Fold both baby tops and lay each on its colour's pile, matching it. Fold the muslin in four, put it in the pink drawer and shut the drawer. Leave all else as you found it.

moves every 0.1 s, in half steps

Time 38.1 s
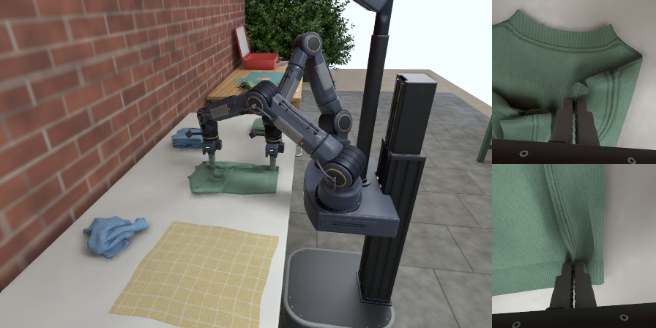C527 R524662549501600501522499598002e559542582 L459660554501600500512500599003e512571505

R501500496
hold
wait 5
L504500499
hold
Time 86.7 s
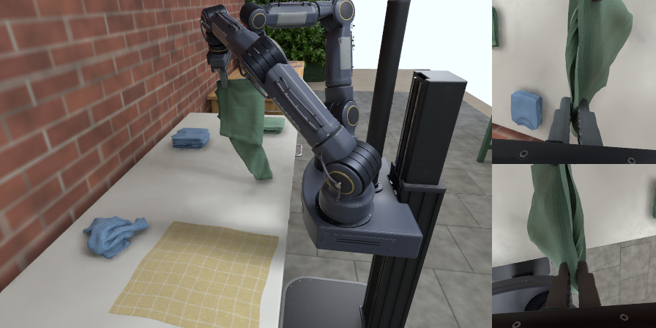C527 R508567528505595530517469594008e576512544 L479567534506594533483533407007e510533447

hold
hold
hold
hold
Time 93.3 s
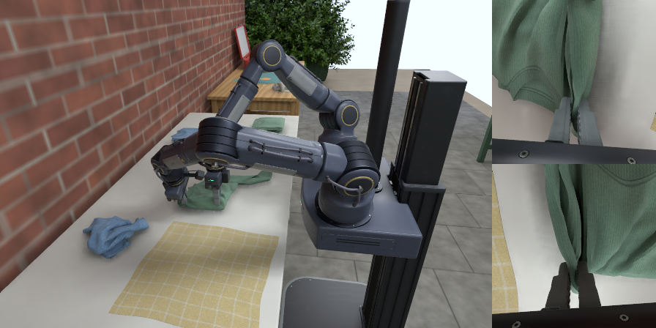C527 R471657481499600494517506598008e516540513 L442658487508591542484542411007e484568410

R502498502498500500500
R502500502
hold
hold
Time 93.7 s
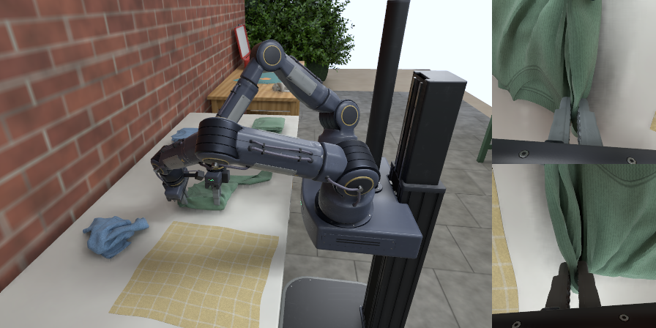C527 R471657481499600494517506598008e516540514 L442658487508591542484542411007e484568410

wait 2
R502500500498500500524 L502500500500500502525
R501500496 L501502496
R499500486502500500500 L499502486
R498500476506500499500 L498500476
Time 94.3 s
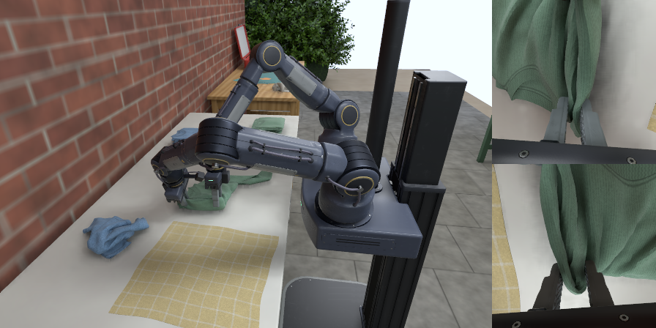C527 R471657480499600494517506598032e516541513 L441658485507591542484542411020e484568409

R496498468510500498500 L496498468500498500500
R496496466510500498500 L496496466
R496488466508500499500 L496488468
R497480472508500499500 L497480470
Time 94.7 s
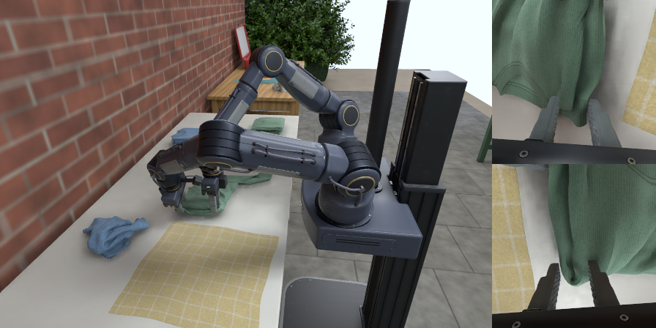C527 R469657474500600500517500599032e516543505 L440658479507591542485542411032e485567404

R501472486 L497470474498498498500
R506464499500500500500 L498460478497494496500
R510450512494498501500 L494446481495488497500
R510440519492494501500 L494438477495484495500
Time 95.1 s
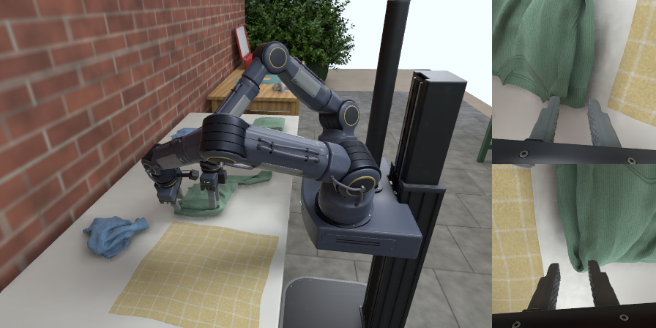C527 R470651471501600502517498599032e519539505 L439651473507591541488542410032e488562401

R509442529494484503500 L492438479493476493500
R507452539496474503500 L491448485488472492500
R506458552496470501500 L492456491486470492500
R505462560496468501500 L491460494486470492500
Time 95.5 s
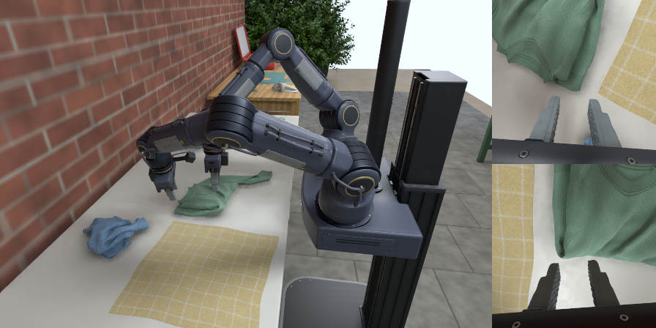C527 R471638480499600497500503600032e524532516 L437638469504594535510534407032e492554403

R506464568496466503500 L491464494488468492500
R505466572498466502500 L493466493488468492500
R504470575498468500500 L493470493486470492500
R503472573496468501500 L495472495486470492500
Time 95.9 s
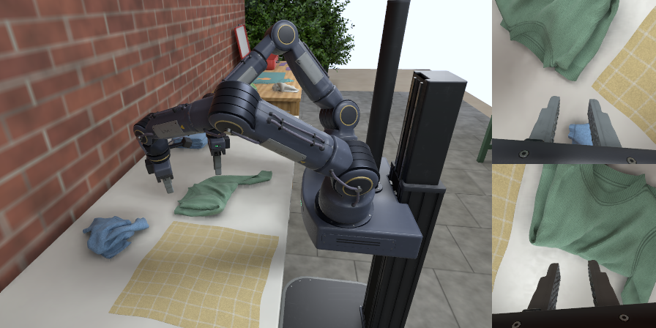C527 R471632492499600495479504598032e528528529 L435632468503596528531526408032e494549408

R501476569496468503500 L497476496488470492500
R499480561498468502500 L499478496488470492500
R496482556498468502500 L500480498491470494500
R492482554498468502500 L500482502493470495500
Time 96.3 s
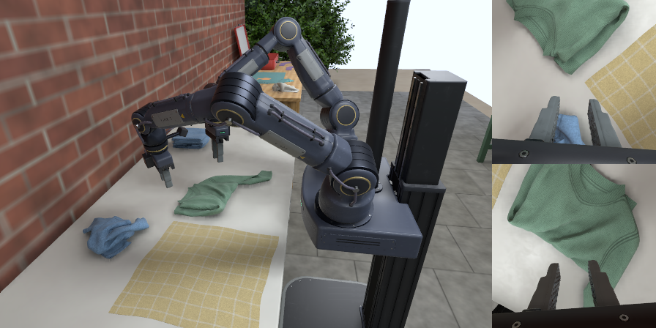C527 R471627507499600493456506589032e532527540 L434627467503598520552516416032e495546413

R488482555500466502500 L503484506493470497500
R484482554501466504500 L503482508493470497500
R480484555501466504500 L504484509495470497500
R477486551500466502500 L504484511495470497500
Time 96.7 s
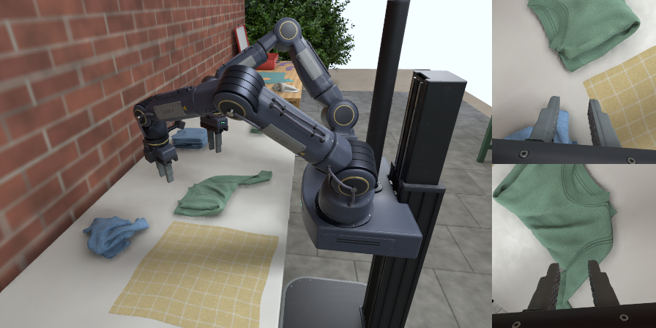C527 R467623520499600492432505574032e534528547 L434623468501599516572510431032e496543417

R471488552500466502500 L505486515493470497500
R469488553501466504500 L505486517493470497500
R467490551499466504500 L508490519493470497500
R464492549499466504500 L508490521495470497500
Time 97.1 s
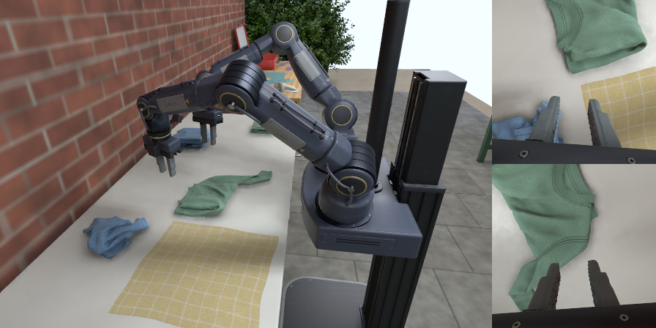C527 R460621531499600491416504554032e531532552 L435621472501599512586506448032e497541422

R465494543501470504500 L506494521495474497500
R470496536500474502500 L505496517495478497500
R476496527500480502500 L505496513498482498500
R483498517500488502500 L504498509498488498500
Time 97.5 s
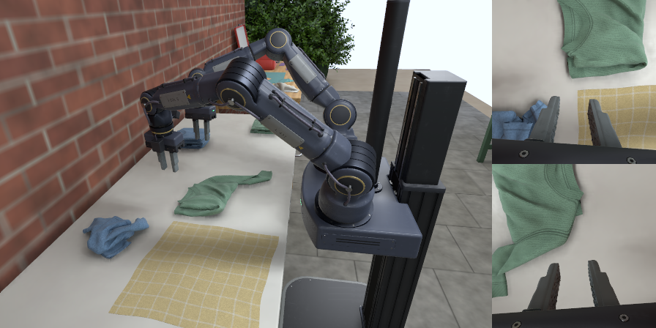C527 R453620539499600491407503537032e528537555 L435620476501600509593502464032e497541426

R493498507500494502500
hold
R502498500
hold
R502500498 L502500500
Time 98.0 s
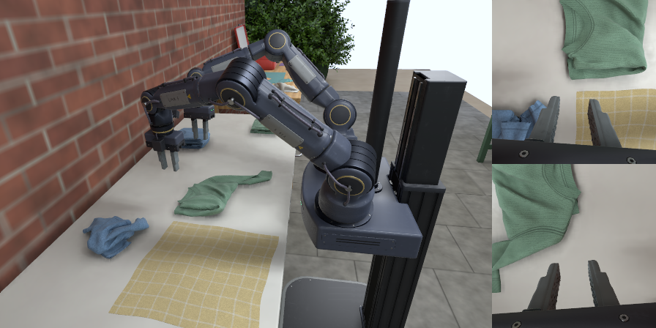C527 R452620540499600491406502534032e527538556 L436620477501600508594502466032e497542427

R501512496502502500500 L505510503500498500500
R502526491502506500500 L505524507498496500500
R506540487504510499500 L506538509496494501500
R507550484504512499500 L508548511496492501500
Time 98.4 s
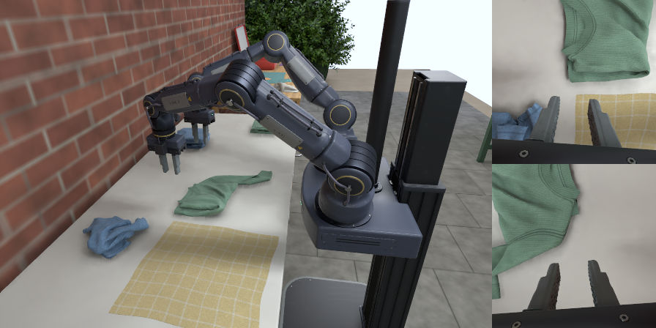C527 R452626539499600492407502538032e525539554 L436625478501600507595501469032e496543429

R505552485504512499500 L508552513496492501500
R505556485504512499500 L509552515496492501500
R507556482504512499500 L509552515496492501500
R507556482504512499500 L506552513496490501500
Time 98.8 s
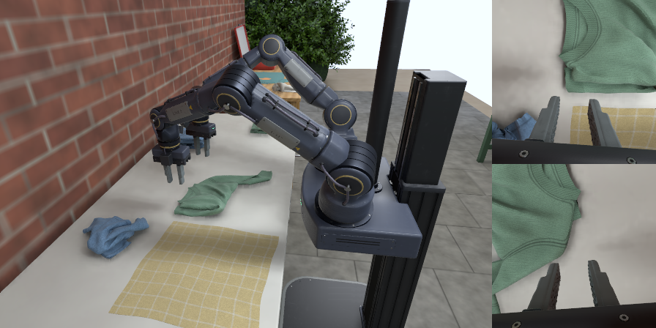C527 R453638535499600495411501546032e521541552 L437636481501600504597501474032e494547433

R507554484506512499500 L508552513496490501500
R505552485506512499500 L508550513498492500500
R505548485504512499500 L506546511498494500500
R506542487502510500500 L506538509498494500500
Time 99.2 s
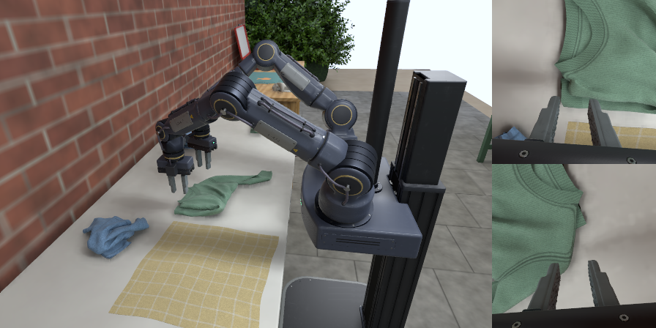C527 R454648532500600499415500553032e517545548 L439646483501600502598500480032e491552438

R506532491502508500500 L506528509498494502500
R505520493 L505520505
R501510496502502500500 L502510502
L502502500498500500500
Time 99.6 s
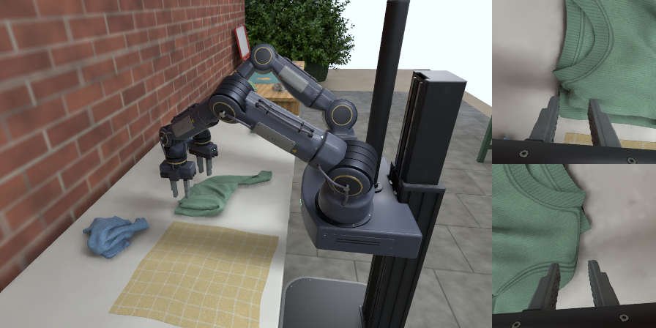C527 R454655531500600500418500557032e514547547 L439652485500600501599501483032e491554440

L502498498
L502498500500500500500
hold
hold
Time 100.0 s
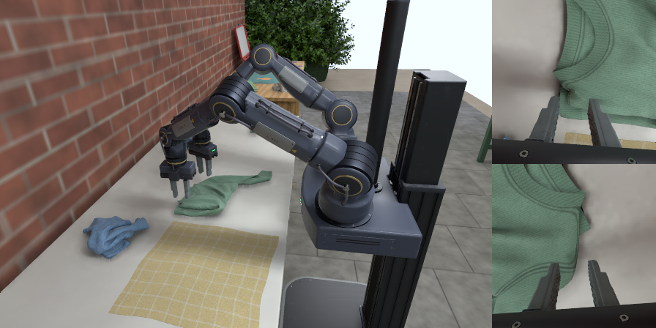C527 R454655531500600500418500557032e514548546 L439652485500600500599500483032e491554440

R504504499500502502500 L502506498500500500496
R504510499500506502500 L503514495
R504516497500510500500 L503524493
R504520497498512500500 L503528493
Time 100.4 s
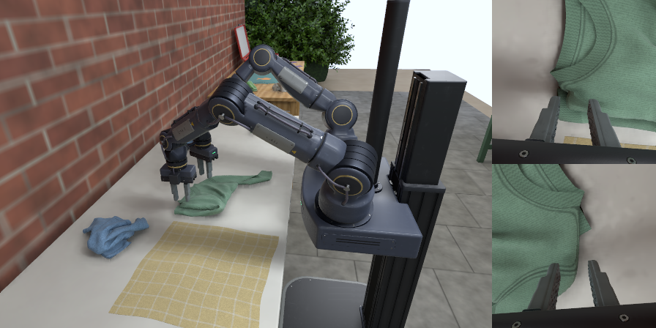C527 R455657531500600500420500561032e514548546 L439655485500600500599500483031e490555440

R506520497498510500500 L503528493
R506518499500510500500 L503524495
R504514497500508500500 L501518496
R504508497 L502512498
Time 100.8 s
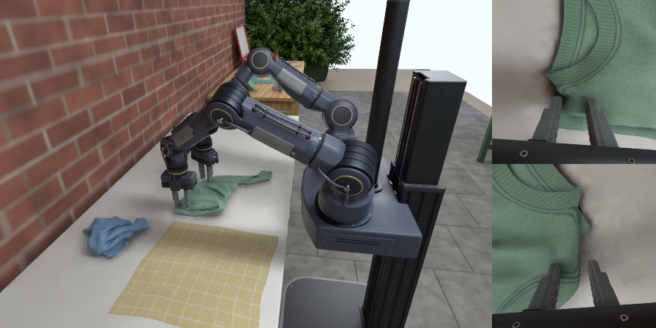C527 R455661530500600500425500566032e512550545 L439661484500600500599500483028e489558441

R502504500500502500500
hold
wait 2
R502500500
R502504500
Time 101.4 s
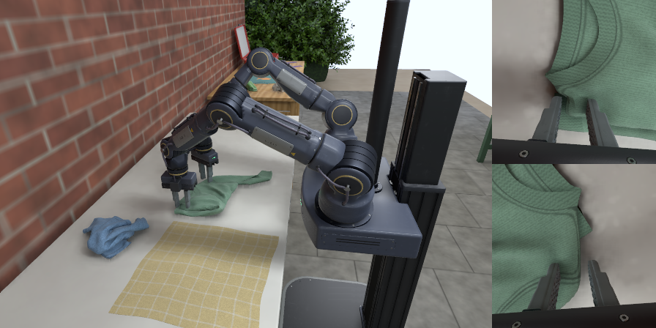C527 R455662530500600500426500567032e512550545 L439661484500600500599500483028e489558441

R502508500
R502508498
R502508498
R502506500
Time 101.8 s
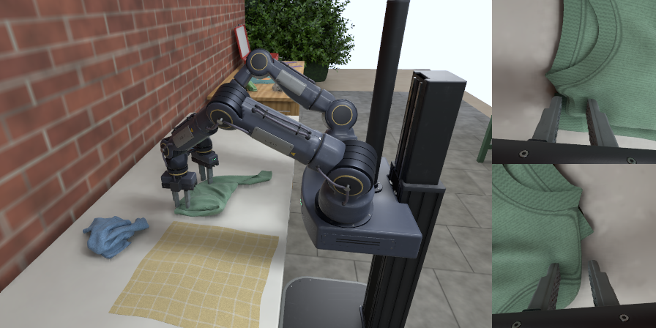C527 R455664530500600500426500567032e511551545 L439661484500600500599500483028e489558441

R502506500
hold
hold
R502504500
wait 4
R502504500502500502492
R504504497
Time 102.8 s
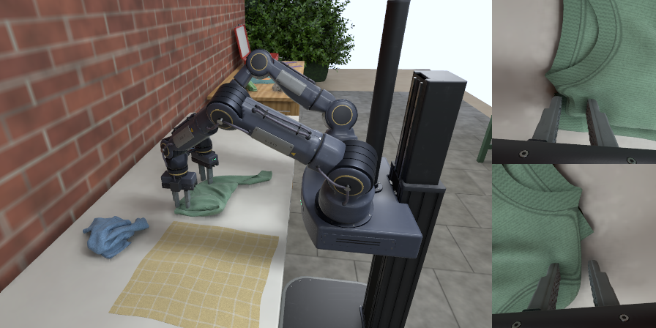C527 R455664530500600499426501567032e511552545 L439661484500600500599500483028e489558441

R506504497
R507504495500500500500
R507502495500500500492
R509504494
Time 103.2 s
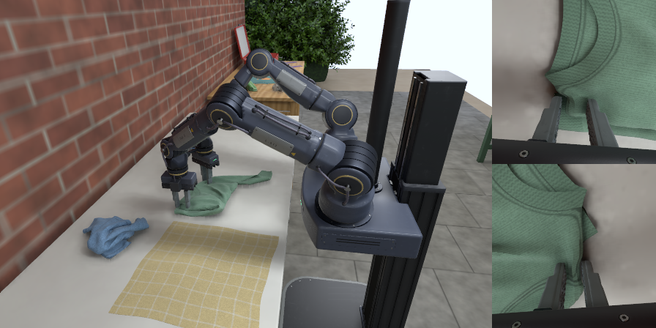C527 R456664529500600499425500567016e511551545 L439661484500600500599500483028e489558441

R509504494502500500493
R509504494
R508504497500500500497
hold
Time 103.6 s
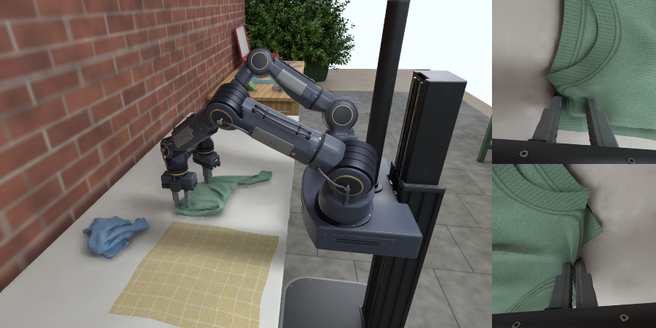C527 R457664528500600500426500567003e512550545 L439661484500600500599500483028e489558441

R506504497500500500497
hold
hold
hold
L504500497500500500492
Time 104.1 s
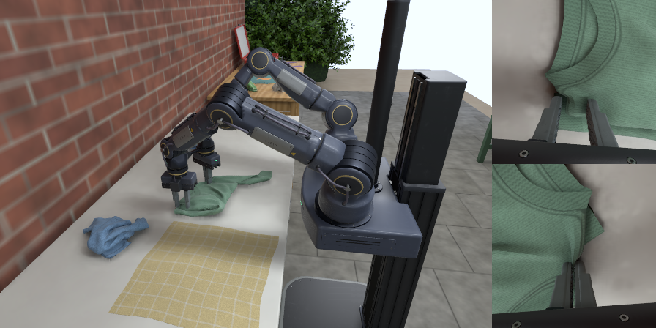C527 R457664528500600499426500567002e512550545 L439661484500600500599500483028e489558441

L506500497
L508500499
L510500498
L510500498500500500492
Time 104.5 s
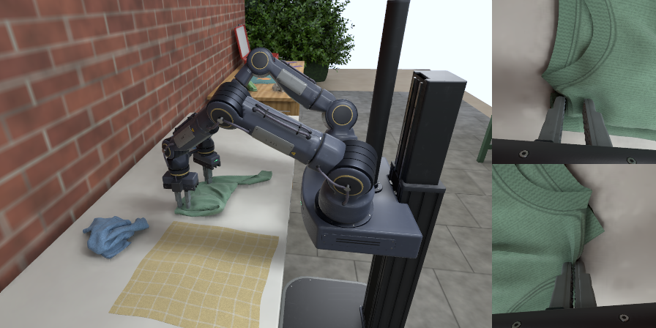C527 R457664528500600499426500567002e512550545 L441662483500600500599500483020e489558441

L508500499
L508498499500500500495
hold
L504500497500500500497
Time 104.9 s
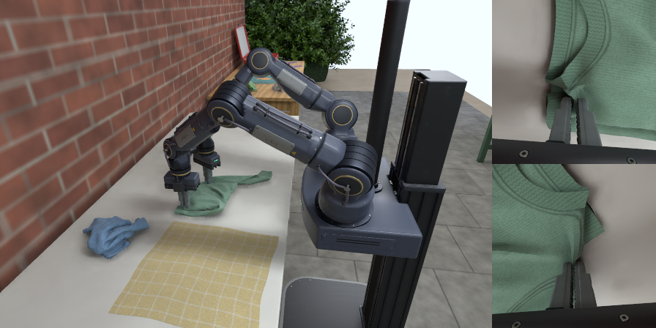C527 R457664528500600499426500567002e512550545 L442661483500600500599500483006e489557440

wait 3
L502500500500500500497
hold
hold
R508496499502498500500 L506490497
R514488497502496500500 L511480496
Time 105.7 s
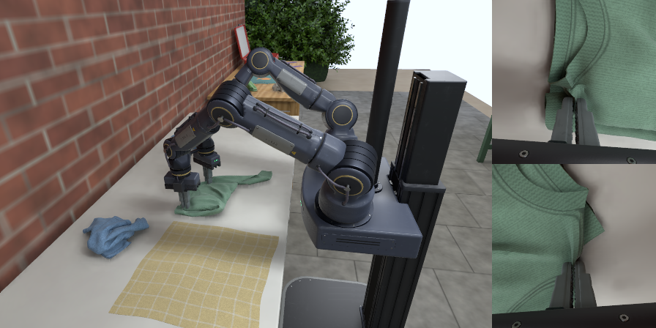C527 R457663528500600500425500567002e512550544 L442661483500600500599500483003e489556440

R517476495500494500500 L519470494
R519466494500492500500 L525464493500502500500
R523462494500490500500 L527462491
R524464496502490500500 L525462491
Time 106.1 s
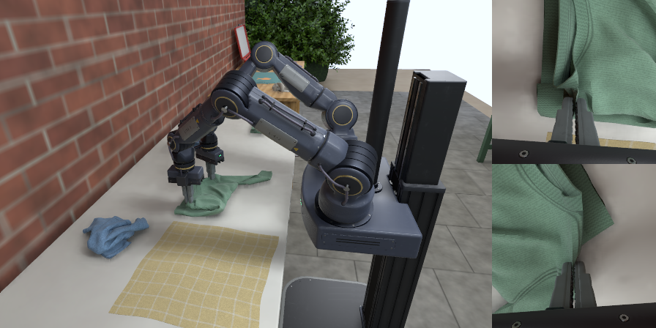C527 R461657527500600500422500562002e516544545 L447654482500600500598500482003e493549437

R524464496502488500500 L527462491
R524466496500486500500 L529464493
R525466493500486500500 L529466493
R525466493500486498500 L529466493
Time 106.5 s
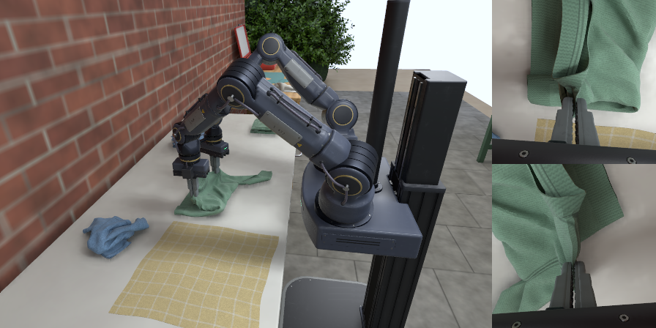C527 R466650527500600501416499555002e521539546 L452647480500600500598500482003e497542435

R525464493500486498500 L531466492
R526468495500486500500 L531466492
R523470494500488500500 L529470493
R521474494500488500500 L525474493
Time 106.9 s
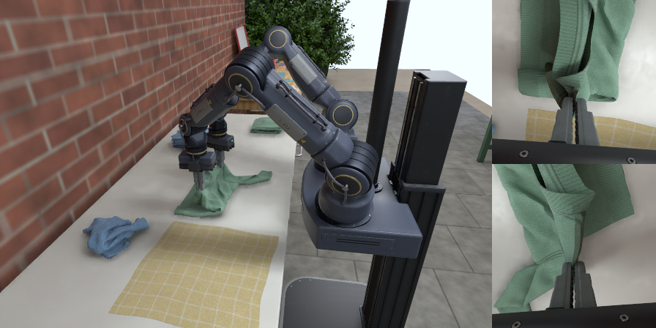C527 R471643525500600500411500546002e527534547 L458640479500600500598500482003e502536432

R515480495500492500500 L519482494
R512486498500494500500 L515488495
R508492499
L504496499
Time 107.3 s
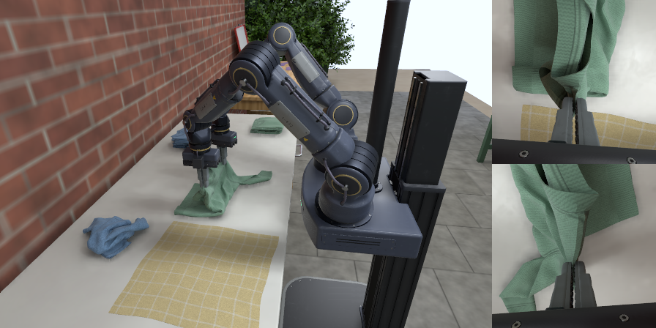C527 R473640525500600500409500542002e530531548 L461637478500600500598500482003e505533430

hold
hold
hold
B494500500
B483500500
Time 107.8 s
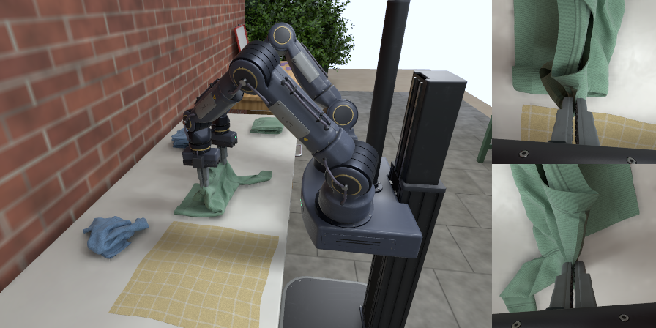C527 R474641525500600500409500542002e530531548 L461637478500600500598500482003e505533430

B473500500
B474500500
B485500500
hold
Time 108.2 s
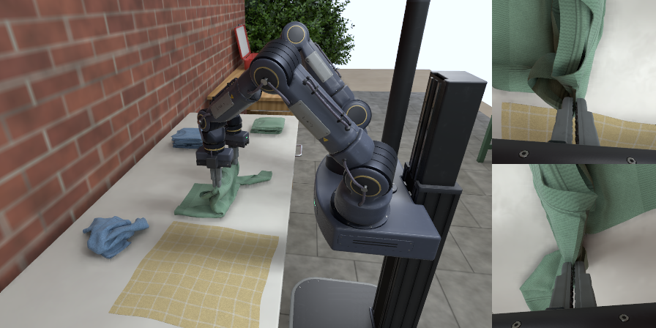C527 R485640523499600500409499542002e540531546 L472636476499600500598501482003e515533428

hold
hold
hold
hold
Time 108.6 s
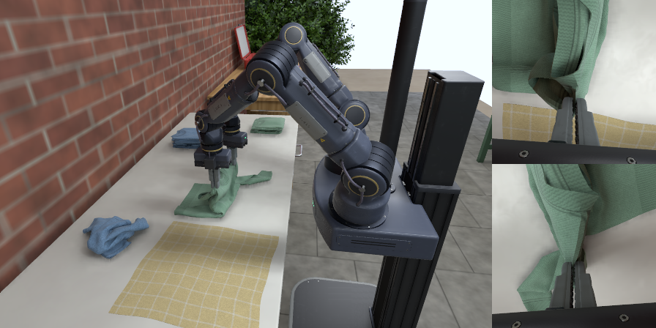C527 R483641523500600500409500542002e539532546 L471637476500600500598500482003e514533428

hold
hold
hold
hold
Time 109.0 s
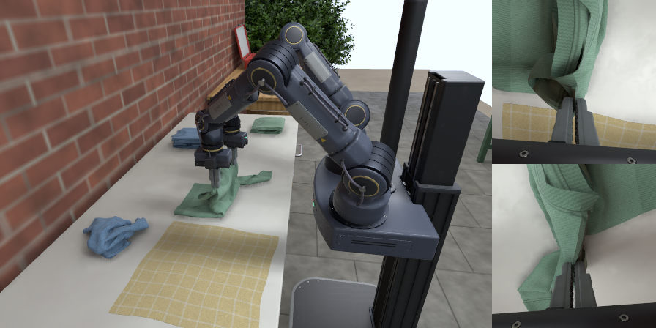C527 R483641523500600500409500542002e539532546 L471637476500600500598500482003e514533428

R512496498500496500500 L513496495
R521496494500490500500 L525494493
R531496492500484500500 L537492491
R535496491500480500500 L545494488
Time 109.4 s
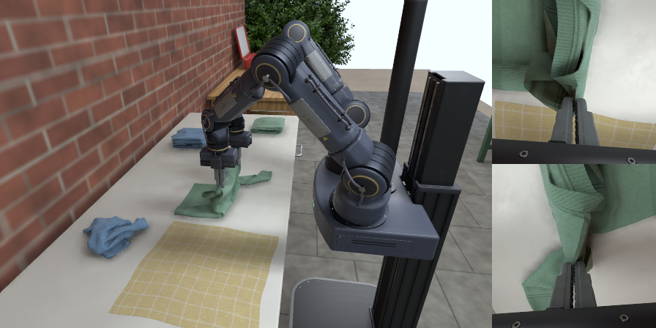C527 R487640522500600500407500536002e541530546 L475636475500600500598500482003e517531427

R537496491500480500500 L548496487
R539498491500480500500 L548498487
R539500491500480502500 L548500487500498500500
R539504491500482502500 L546502487500498502500
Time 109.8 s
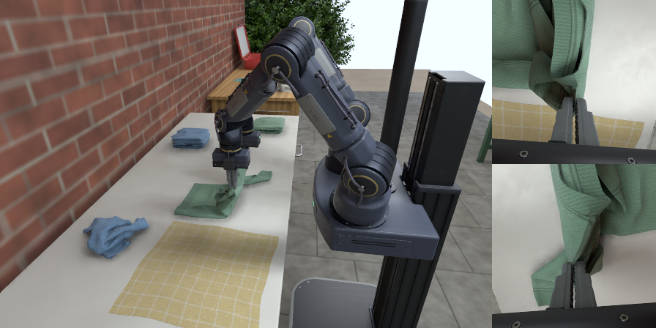C527 R496640520499600500402499520002e546527547 L486636472499600500599501483003e522527425

R537510491500484502500 L545508490
R533516490500484502500 L545516490500500502500
R533522492501486504500 L543522488501500504500
R533524492501486504500 L541526488
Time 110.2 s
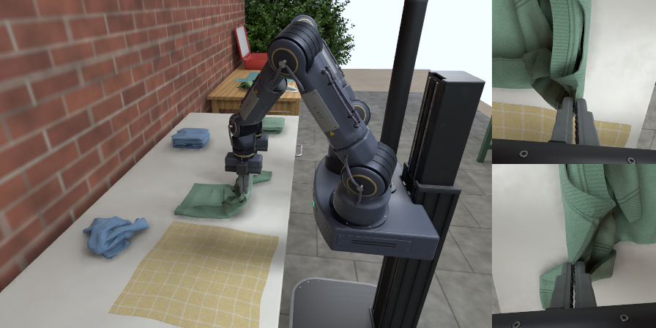C527 R503644519497600501400497509002e547526547 L495640470497600501599503483003e525524424

R531526492501486504500 L539528491501502504500
R529528493500486502500 L539528491
R531528492500486502500 L537528491500500502500
R531526492503486504500 L537528491500500502500
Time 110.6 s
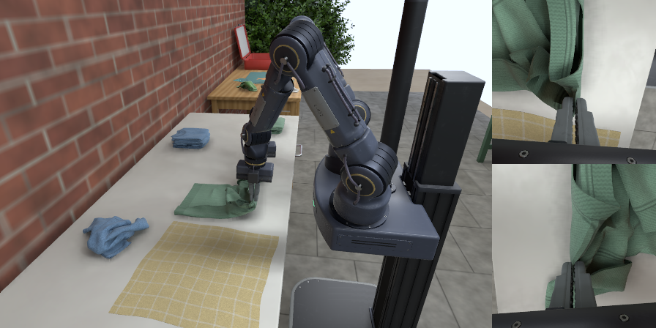C527 R509650517495600501400495499002e546527546 L503647468495600501598505483003e526524427

R531526494503488504500 L537530491501500504500
R529526493500488502500 L537530489
R529526493500488502500 L535532491500500502500
R527526493502488502500 L533534492
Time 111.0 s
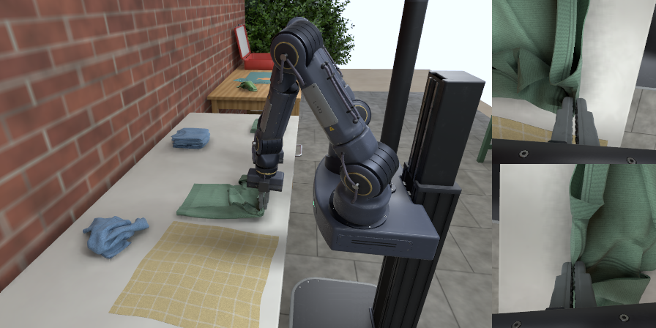C527 R515656516493600501401493490002e543527541 L510654467493600502598507483003e527524434

R525524493503488504500 L529530493500500502500
R522522496500490502500 L523526494
R518516497500492502500 L519520494498500502500
R512510498 L513516495
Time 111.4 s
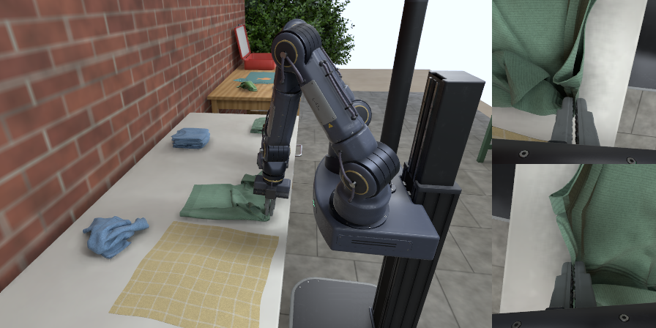C527 R519661515492600501402492483002e540528535 L515659466492600501598509483003e529525444

R508504499
hold
hold
hold
R502500500500498500500
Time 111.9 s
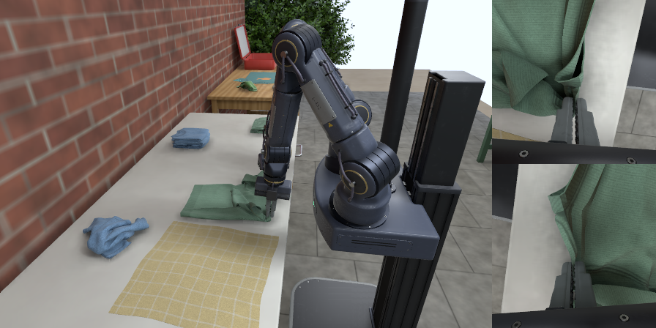C527 R519661515492600501402492483002e539528533 L515660466491600501598509483003e529526446

R502500498
R501500494 L501500496
R500498490 L502502489
R500500488 L501502484
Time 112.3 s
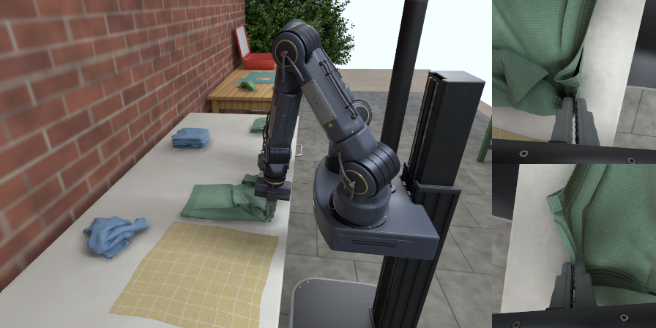C527 R519661514492600501402492482002e539528532 L515660464491600501598509483003e529526446

R501500486 L501500484
R501500486 L501500484
R500500488 L503502485
R500500490 L502502489
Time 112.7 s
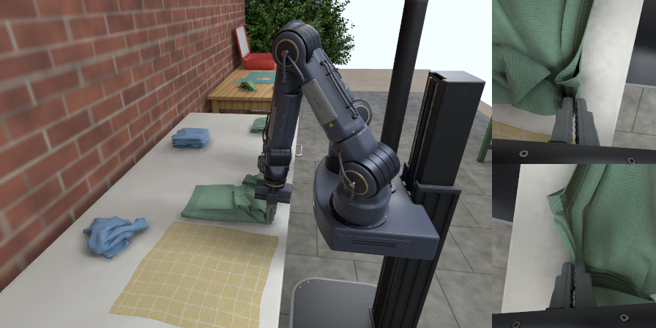C527 R519661511492600501402492482002e538528530 L515660461492600501598509483003e529526445

R501498492 L501500494
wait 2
L502500498
hold
R502500500500500502534 L502500498500500500529
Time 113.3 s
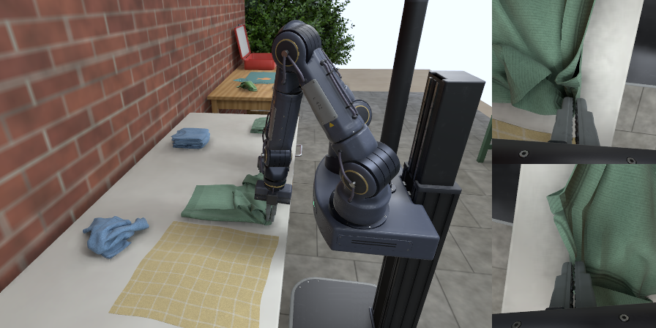C527 R519661510492600501402492482002e538528530 L515660461491600501598509483003e529526445

L504498499
R506498499 L506498499
R513498502 L512500498
R519498503 L516500497
